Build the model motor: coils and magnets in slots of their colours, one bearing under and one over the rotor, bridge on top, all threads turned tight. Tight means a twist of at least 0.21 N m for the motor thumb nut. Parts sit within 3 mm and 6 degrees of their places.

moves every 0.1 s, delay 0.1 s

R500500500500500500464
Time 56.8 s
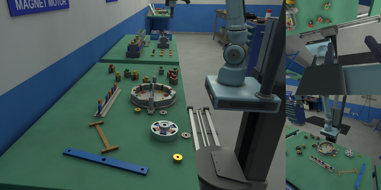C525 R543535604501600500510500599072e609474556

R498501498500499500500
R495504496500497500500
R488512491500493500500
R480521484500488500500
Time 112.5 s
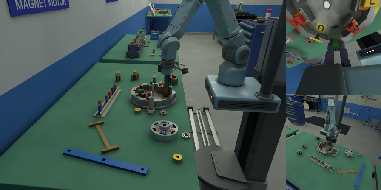C525 R527602492500600500543499590013e573490521

R500505500
R500505500
R500505500
R500505501
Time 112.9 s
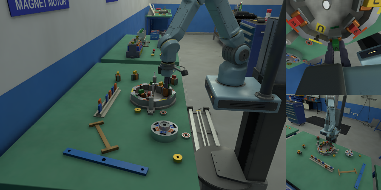C525 R528605492500600500543500590013e572491520

R500506501
R500506501
R500506500
R500506500
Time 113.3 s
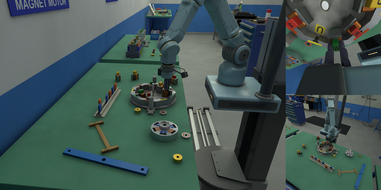C525 R528607492500600500543500590013e571492520

R500506501
R500506501
R500506500
R500506500
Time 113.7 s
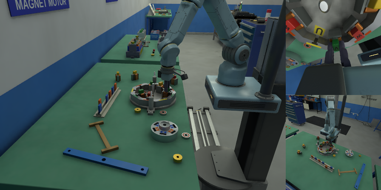C525 R528609492500600500543500590013e569493519

R500505501
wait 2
R500499500
hold
R500499500500500500500
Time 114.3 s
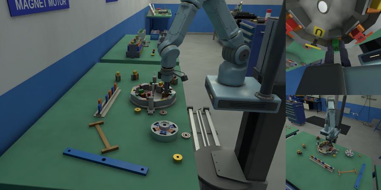C525 R528611492500600500543500590013e569494518

hold
R500500500500500500510
hold
hold
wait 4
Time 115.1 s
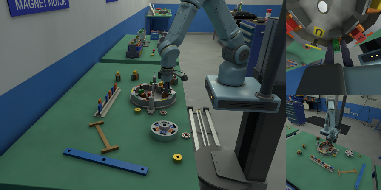C525 R528611492500600500543500590022e569494518

hold
R500499500
R499497499
R499492499
R500484500
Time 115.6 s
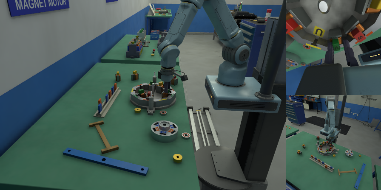C525 R528610492500600500543500590023e569494518

R502479505500501500503
R504483516500502500503
R507491529500504500500
R511497543500506500500
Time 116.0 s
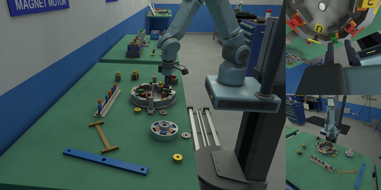C525 R528603495500600500544500590026e574489522

R514499553500507500500
R515500557500508500500
R515500558500508500500
R516500559501508500500
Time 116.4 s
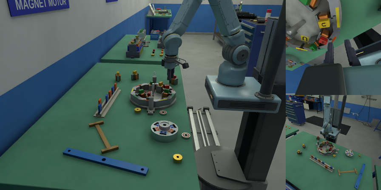C525 R534602516500600500553500585026e579484533

R515500557501508500500
R513501551500507500500
R511503543500505500500
R508509530501504500500
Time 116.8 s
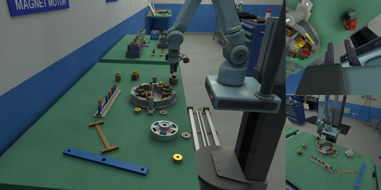C525 R541602541500600500563500578026e584481544

R505513518
R502511508500501499500
R501506503
R500502500
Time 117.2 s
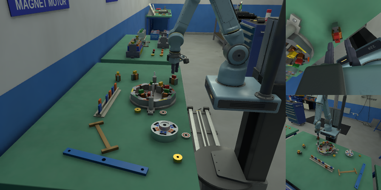C525 R544607550500600500566500575026e581483548

hold
hold
R500502499
R500504499
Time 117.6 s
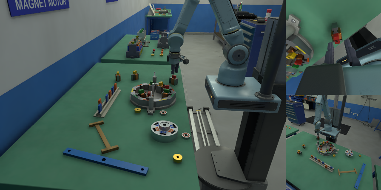C525 R544607550500600500566500575026e580483548

R500508500
R500511500
R500512501
R501511501
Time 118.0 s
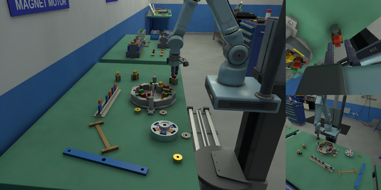C525 R544611550500600500566500575026e577485549

R502507501
R501503501500500501474
hold
hold
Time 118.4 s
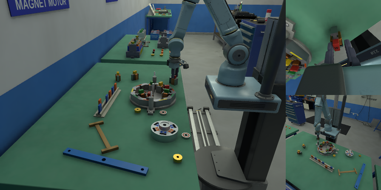C525 R544614551500600500566500575023e574486549

hold
hold
hold
hold
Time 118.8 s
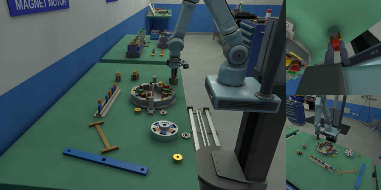C525 R544614551500600500566500575013e574486549

R500497500
R500492500
R500480499
R498468498
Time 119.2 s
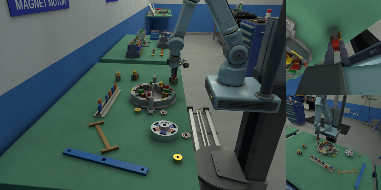C525 R544612551500600500566500575013e576486549

R492457493500501500500
R483453487
R471455477500501500500
R461462468500502500500
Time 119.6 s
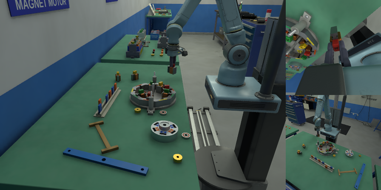C525 R539593546500600501567500574013e590478546

R455474463500502500500
R453485462500502500500
R452495461500502500500
R453502462500502500500
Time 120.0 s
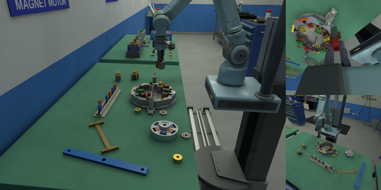C525 R519583530500600501569499572013e585481541

R457513465500502500500e461524486
R463523470
R473530479499501501500
R484531487
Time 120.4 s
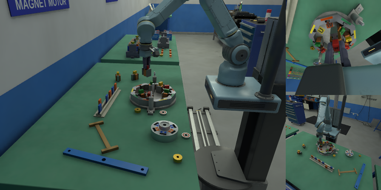C525 R501590516500600501571499571013e568491534

R493526495
R498520499
R500512500
R501505500
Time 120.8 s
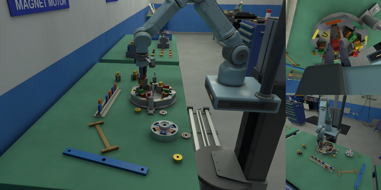C525 R498601514500600500571500570013e560498531

hold
hold
R500499501
hold
hold
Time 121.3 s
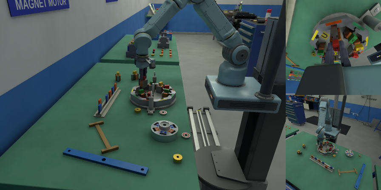C525 R498602514500600500571500570013e559498531

R500501500501501500500
R500502500
R500503500
R500504500
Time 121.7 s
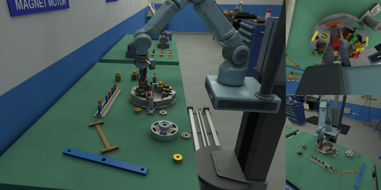C525 R498603514500600501572499570013e559499530

R500505500
R500505500
R500505500
R500506500
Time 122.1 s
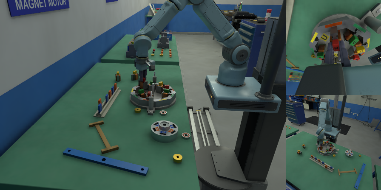C525 R498604514500600501572499570013e558500530

R500506501
R500506501
R500506501
R500506500
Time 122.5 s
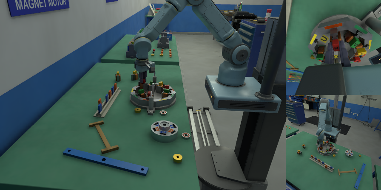C525 R498607514500600501572499570013e557501530

R500506500
R500506501
R500506501
R500506501
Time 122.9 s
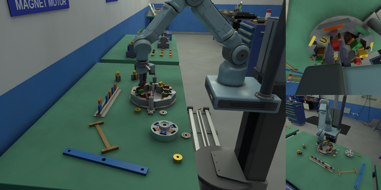C525 R498609514500600501572500570013e556502529

R500505500
R500503500
hold
hold
R500502501500500500510
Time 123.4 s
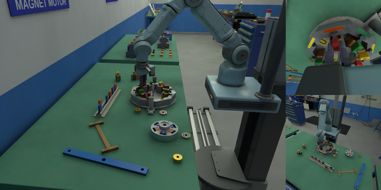C525 R498611514500600501572500570013e555503529

R500500500
R499496499
R498490498
R499484499
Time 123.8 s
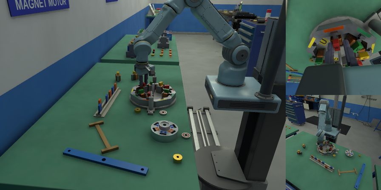C525 R497610514500600501572500570023e555503529

R499481502500500500512
R498486511500499500500
R495494522
R491499536500498500500
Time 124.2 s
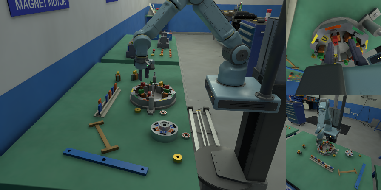C525 R497604517500600501571500570035e558500531

R488499549500497500500
R486500557500496499500
R485500558500496499500
R484500559500496500500
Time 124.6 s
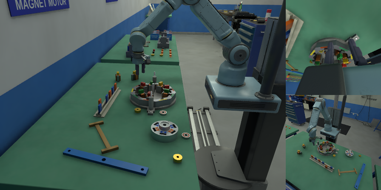C525 R491603539500600501568499574035e556501542

R485500557500497500500
R487501550500497500500e494510531
R489501540
R493506527500498500500
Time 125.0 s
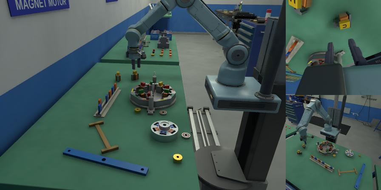C525 R486604562501600501564499577035e553505556

R496510514
R498510506
R499507502
R500503500
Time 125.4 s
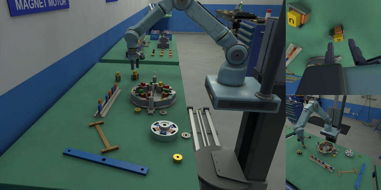C525 R484607568501600500563499578035e550508561

hold
hold
R500502499
R500504498
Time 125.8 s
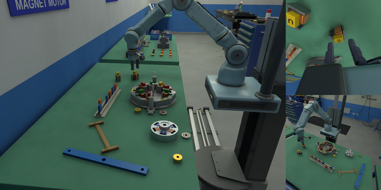C525 R484608568501600501563499578035e550509561

R500508498
R500511499
R501512501
R501510502
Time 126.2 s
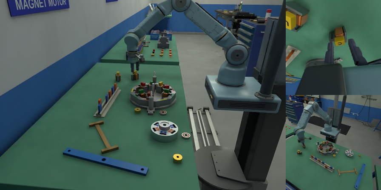C525 R484612567501600501563499578035e549510561

R501507502
R501504501500500501465
hold
hold
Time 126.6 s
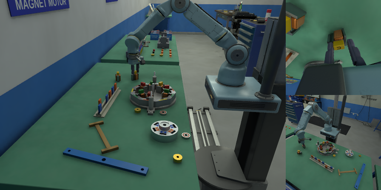C525 R485614568500600501563500578028e548511561

hold
hold
hold
hold
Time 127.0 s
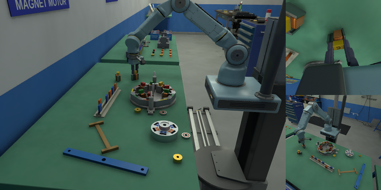C525 R485614568500600501563500578023e548511562

R500497498
R500492495500502500500
R501479485500507500500
R503468473500512500500
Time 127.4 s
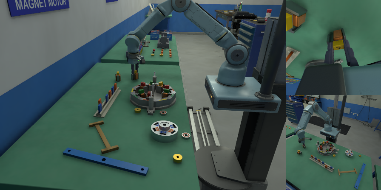C525 R485612566500600500565500576023e549510561

R505460458500518500500
R506459447500523499500
R506469441500526499500
R506480439500527500500
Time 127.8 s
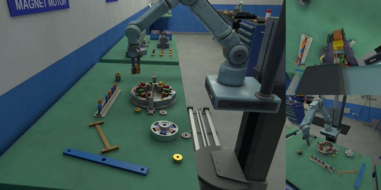C525 R487596547500600501585499553023e555501548

R506491440500527500500
R507496440500527500500
R506499443500525500500
R505499449500522500500
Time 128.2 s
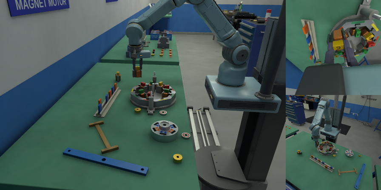C525 R489592520500600501599500515023e559499530

R504500461500518500500
R503502473500513500500e501504486
R502508486
R501515495500502500500
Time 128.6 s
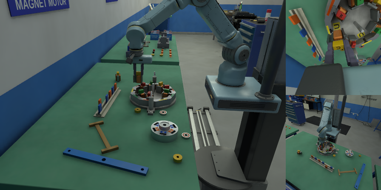C525 R490593504500600501600500491023e560501519

R500518499
R500518500
R500513501
R500506501
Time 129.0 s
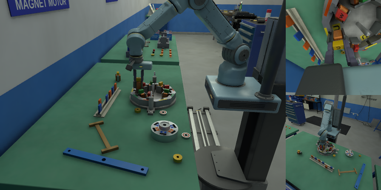C525 R491601504500600501600500490023e558504518

hold
hold
hold
R500500500499500500500
R500501499
